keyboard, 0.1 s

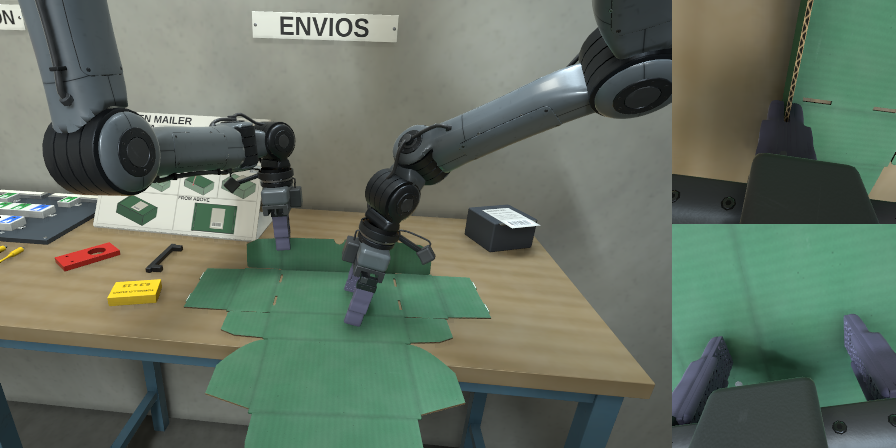R 44 417 651, -26 97 1, 2 0 100, 94. L -96 374 791, 10 99 -8, -3 -8 -100, 3. Base. Camera 435, 1 38 92, 100 -3 0

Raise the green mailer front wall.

L> s1 i2 x3
